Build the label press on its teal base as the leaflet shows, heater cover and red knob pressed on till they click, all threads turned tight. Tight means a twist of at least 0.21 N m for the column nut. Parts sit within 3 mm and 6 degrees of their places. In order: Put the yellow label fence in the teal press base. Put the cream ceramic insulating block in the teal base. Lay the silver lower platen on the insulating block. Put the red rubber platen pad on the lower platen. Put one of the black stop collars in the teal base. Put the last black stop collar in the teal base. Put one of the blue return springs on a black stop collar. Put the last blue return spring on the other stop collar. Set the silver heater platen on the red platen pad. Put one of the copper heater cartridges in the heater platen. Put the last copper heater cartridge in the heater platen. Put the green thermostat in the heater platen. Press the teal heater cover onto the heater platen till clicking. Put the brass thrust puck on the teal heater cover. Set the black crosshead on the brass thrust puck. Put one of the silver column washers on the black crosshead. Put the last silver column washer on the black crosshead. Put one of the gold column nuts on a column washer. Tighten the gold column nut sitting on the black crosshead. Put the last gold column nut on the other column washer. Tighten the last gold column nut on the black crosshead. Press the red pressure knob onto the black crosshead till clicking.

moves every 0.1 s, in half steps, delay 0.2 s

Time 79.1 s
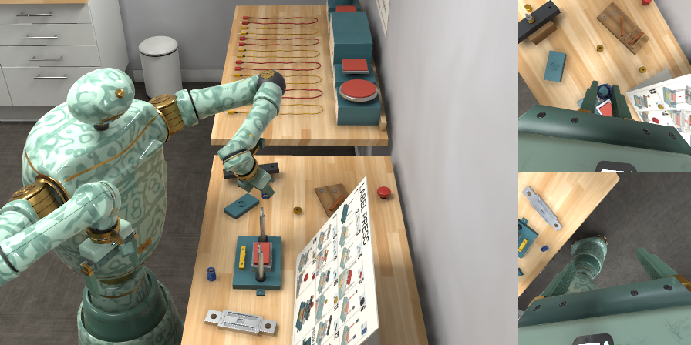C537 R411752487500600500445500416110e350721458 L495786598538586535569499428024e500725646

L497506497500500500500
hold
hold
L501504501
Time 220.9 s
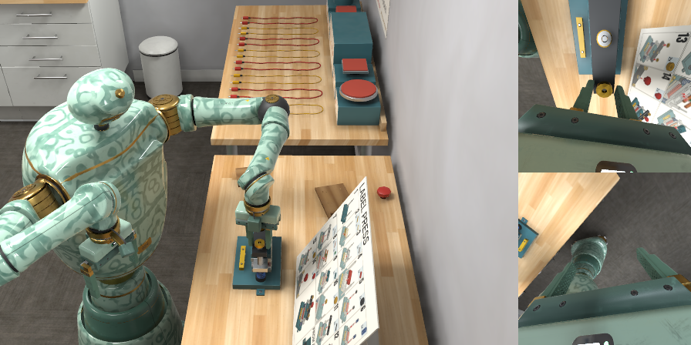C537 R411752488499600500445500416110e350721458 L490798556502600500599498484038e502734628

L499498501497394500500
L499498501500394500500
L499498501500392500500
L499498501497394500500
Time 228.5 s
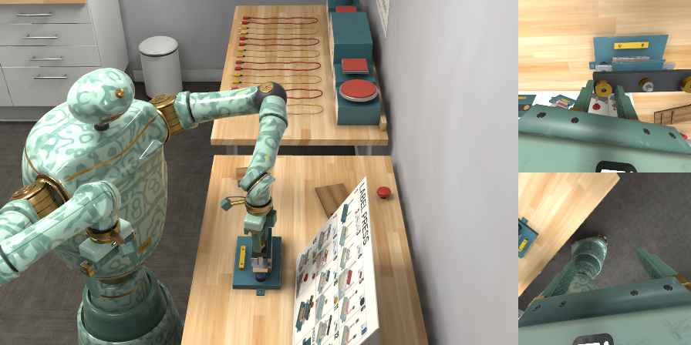C537 R411752488499600500445500416110e350721458 L490798556500600501520499598038e499722626

hold
L499500501500498500500
L499500501
hold
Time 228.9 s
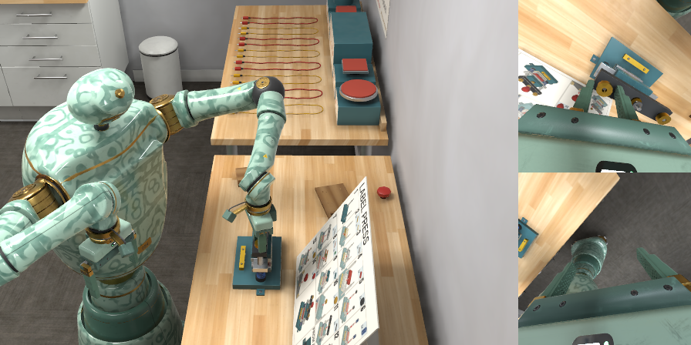C537 R411752488500600500445500416110e350721458 L490798556500600500473500596038e498717625

L500498500500504500462
L500498500499514501500
L500500500499530501500
L499500501500564500500
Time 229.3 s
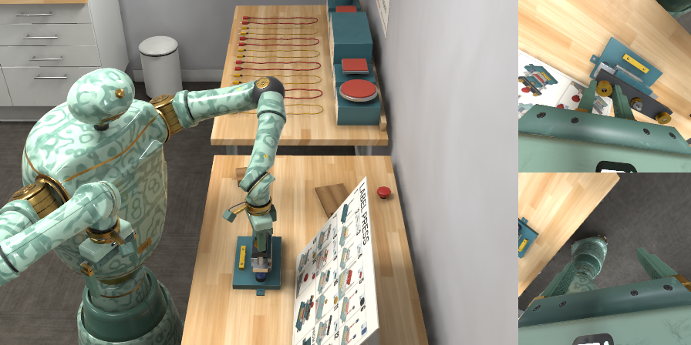C537 R411752488500600500445500416110e350721458 L490798556500600500475500597027e498718625

L499500501500594500500
L499500501500606500500
L499500501500608500500
L499500501500608500500
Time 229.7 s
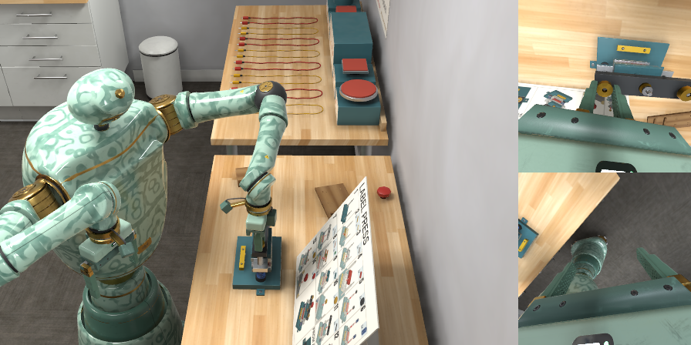C537 R411752487500600500445500416110e350721458 L490798556500600500529500596027e499722626

L499500501500610500500
L499500501500610500500
L499500501500608500500
L500500503500608500500
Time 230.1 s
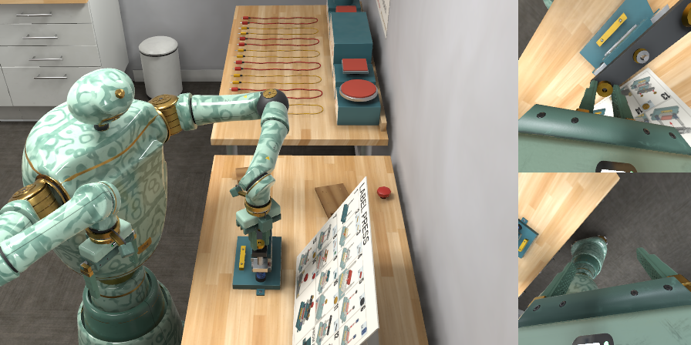C537 R411752487500600500445500416110e350721458 L490798556500600500590500543027e501729627

L500500503500606500500
L501500501500608500500
L500500500500610500500
L500500500500608500500
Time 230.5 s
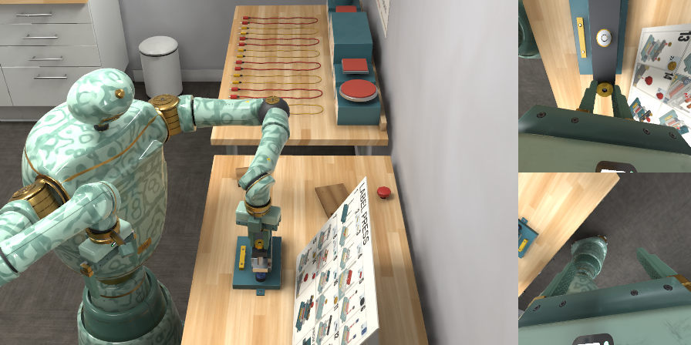C537 R411752487500600500445500416110e350721458 L490798556500600500593500463027e502736628

L501500501500608500500
L501500501500608500500e499536499
L500500500501608499500
L500500500500608500500
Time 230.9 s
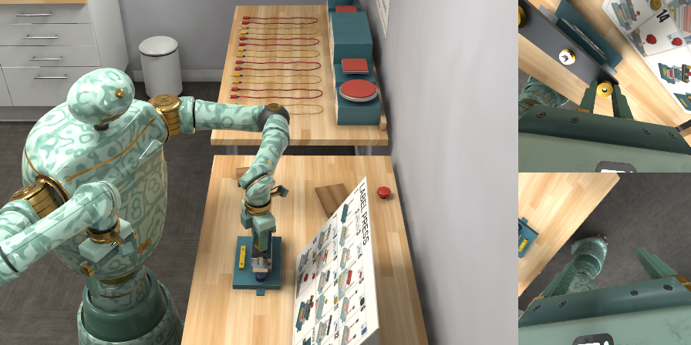C537 R411752488500600500445500416110e350721458 L490798556500600500535500406027e502742629

L500500500500608500500
L500500500500608500500
L500500500500608500500
L500500500500610500500
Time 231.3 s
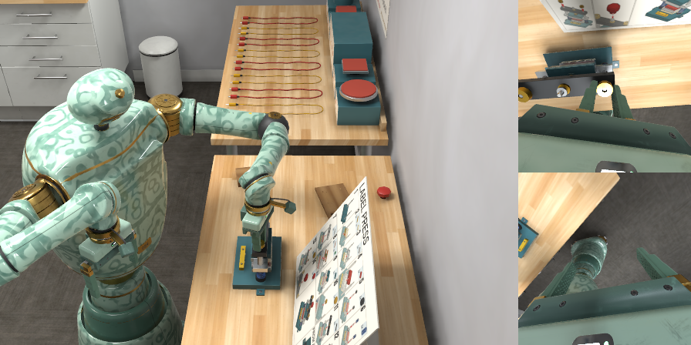C537 R411752488500600500445500416110e350721458 L490798556499600500455500410027e501749628

L500500500500610500500e493538496
L500500500499608499500
L499500499499608499500
L499500499500610500500
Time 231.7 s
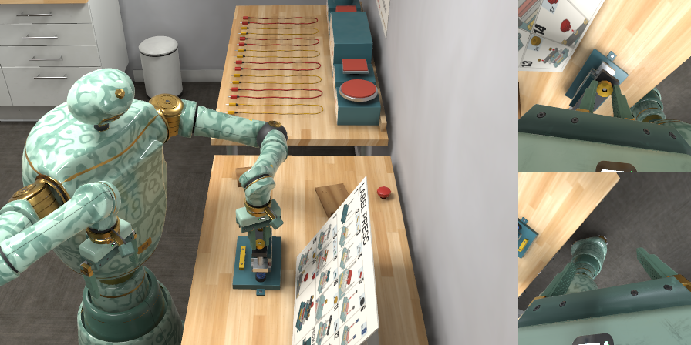C537 R411752488500600500445500416110e350721458 L490798557499600500404499473027e500756627

L499500499500608500500e488536492
L499500501500608500500
L499500501500602500500
L497500500500562500500
